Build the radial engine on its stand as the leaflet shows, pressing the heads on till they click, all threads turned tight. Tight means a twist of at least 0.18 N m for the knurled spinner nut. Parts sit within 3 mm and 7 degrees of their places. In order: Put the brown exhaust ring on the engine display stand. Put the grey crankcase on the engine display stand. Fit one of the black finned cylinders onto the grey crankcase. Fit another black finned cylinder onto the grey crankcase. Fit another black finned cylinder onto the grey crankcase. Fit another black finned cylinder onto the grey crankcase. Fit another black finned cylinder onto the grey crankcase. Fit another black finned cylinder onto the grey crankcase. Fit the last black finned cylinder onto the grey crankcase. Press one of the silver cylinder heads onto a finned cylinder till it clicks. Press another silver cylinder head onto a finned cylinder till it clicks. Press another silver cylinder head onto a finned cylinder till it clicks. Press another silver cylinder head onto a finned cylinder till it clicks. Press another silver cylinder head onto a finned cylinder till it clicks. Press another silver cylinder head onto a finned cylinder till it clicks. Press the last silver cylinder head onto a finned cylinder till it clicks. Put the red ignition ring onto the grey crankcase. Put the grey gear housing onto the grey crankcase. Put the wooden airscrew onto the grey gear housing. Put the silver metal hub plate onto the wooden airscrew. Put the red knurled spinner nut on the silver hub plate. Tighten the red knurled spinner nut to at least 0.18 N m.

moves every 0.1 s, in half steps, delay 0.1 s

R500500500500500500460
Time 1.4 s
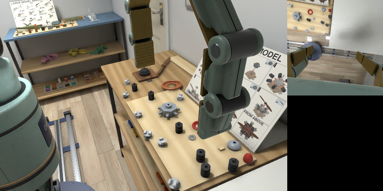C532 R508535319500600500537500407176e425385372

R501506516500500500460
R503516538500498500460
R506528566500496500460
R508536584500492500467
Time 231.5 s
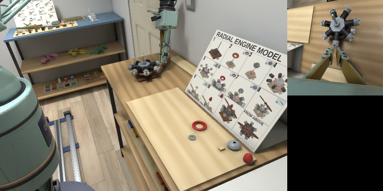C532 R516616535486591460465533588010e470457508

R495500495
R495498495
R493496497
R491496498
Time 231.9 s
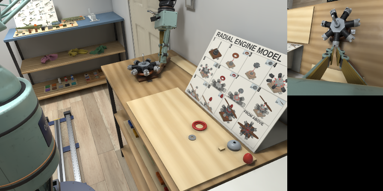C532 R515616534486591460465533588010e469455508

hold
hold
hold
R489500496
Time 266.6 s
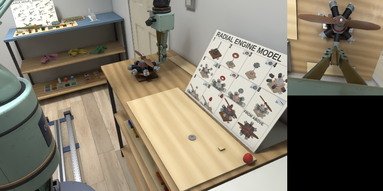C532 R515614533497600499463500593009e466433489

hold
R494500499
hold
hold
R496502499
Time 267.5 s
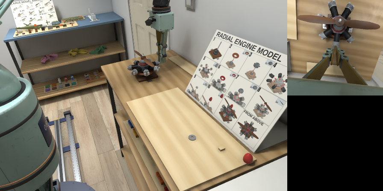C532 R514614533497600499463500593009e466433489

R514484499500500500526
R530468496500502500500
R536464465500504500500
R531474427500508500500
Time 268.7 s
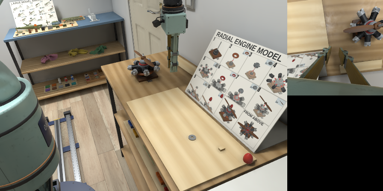C532 R525606486498600501492499600035e473420457

R506498391496522501500
R508498393496522499500
R508498393496522499500
R508498393496520499500
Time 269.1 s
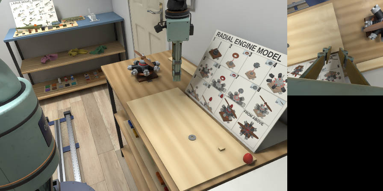C532 R527605466498600501506499600035e476417446

R508500391496520501500
R506502391496522501500
R508502391496522499500
R508502393496522499500
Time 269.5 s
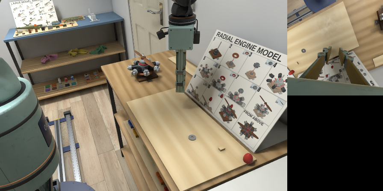C532 R528605440499600502523499597035e479415428

R508502391496522499500
R508504391496522499500
R508506393496522499500
R508510393496520501500
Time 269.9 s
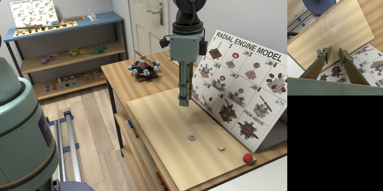C532 R530606417500600502539499592035e481415412

R509516395496516501500
R508524403496510499500
R506538436496506499500
R502546469
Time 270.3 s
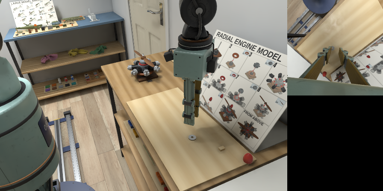C532 R531611397500600502547499588035e485418399

R502534491
R500512498
hold
hold
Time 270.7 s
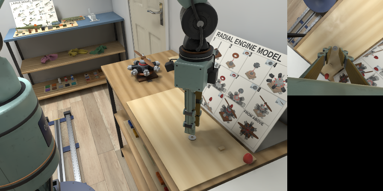C532 R531615396500600501547500588035e488421398

hold
hold
R502516500
R502532500
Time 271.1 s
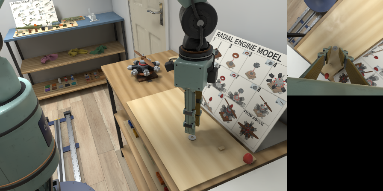C532 R531616396500600500547500588035e488422399

R502542500
R500538500
R500530500
R500524500
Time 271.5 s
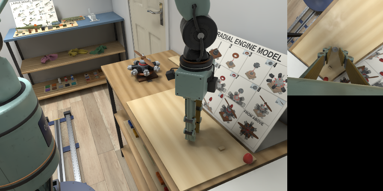C532 R532624396499600500547500588035e494428398

hold
R500502500
hold
hold
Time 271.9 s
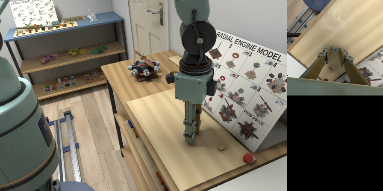C532 R531626396500600500547500588035e495429398

R500500500500500500489
hold
hold
hold
hold
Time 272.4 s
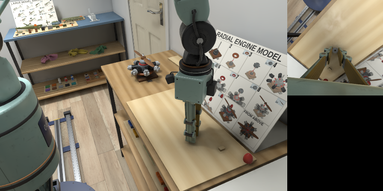C532 R531626396500600500547500588025e495429398

hold
R499474504
R496450513
R485438541500496500500
R475446574500492500500
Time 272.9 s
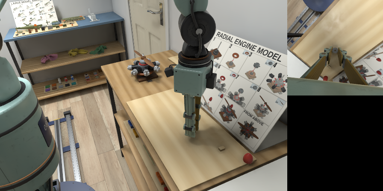C532 R530617400500600500546500589025e489422401

R467454598500488502500
R467460604500484502500
R467470606500482502500
R465470606502480502500
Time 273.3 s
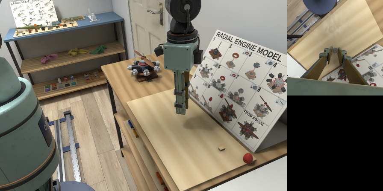C532 R524609421501600499537501593025e480414417

R463470607502480502500
R463472607503480504500
R463474609503482504500
R465474608505482503500
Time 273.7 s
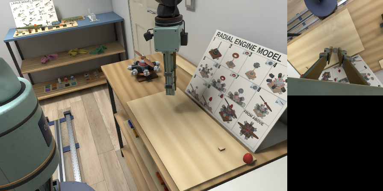C532 R516602444501600498523502597025e471409433

R463476609505480503500
R465476608504480501500
R465476608504480501500
R463476609503480504500
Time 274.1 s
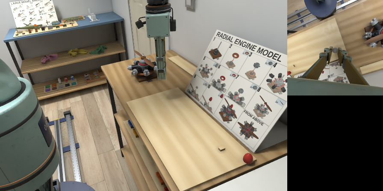C532 R509597466501600499509501600025e461406446

R465478608503482504500
R466480610505482503500
R464478611504480501500
R464480611504480501500
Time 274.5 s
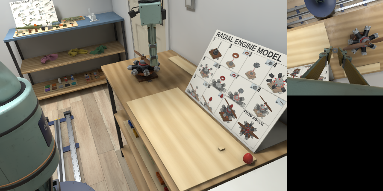C532 R501592489501600498495502600025e452405459

R464482611504480501500
R465484608505482503500
R465490608505486503500
R466500602503490504500
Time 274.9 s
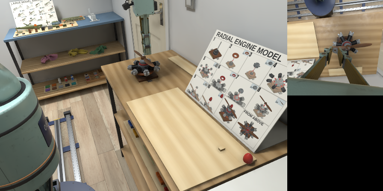C532 R494588512501600499483501598025e445406470

R476522576502494502500
R486540545504496501500
R495532517
hold
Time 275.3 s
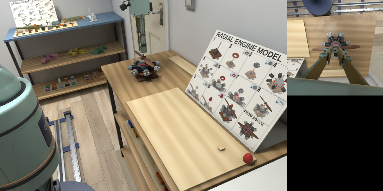C532 R490594523500600498479501598025e445410479

hold
hold
R500504500
R500506500
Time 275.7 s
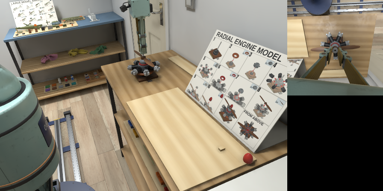C532 R490594523500600500479500598025e445410478

R500508500
R500510500
R500508500
R500506500
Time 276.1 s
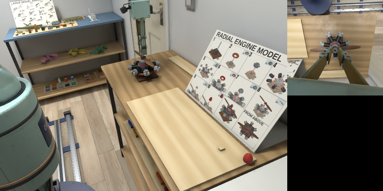C532 R490596523500600500479500598026e446411479

hold
hold
hold
R500508500
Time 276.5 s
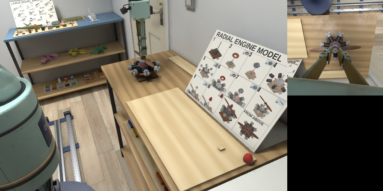C532 R490596523500600500479500598025e446411479

R500516500
R500518500
R500512500
R500506500
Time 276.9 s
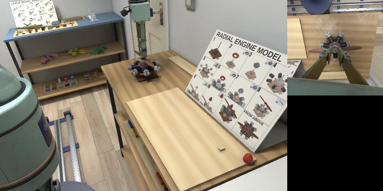C532 R490599523500600500479500598025e448413481

R500504500
hold
hold
hold
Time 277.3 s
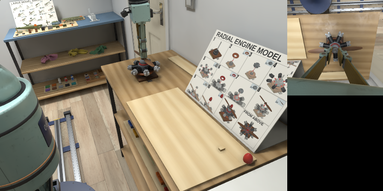C532 R490600523500600500479500598025e448413481

R500500500500500500508
hold
hold
hold
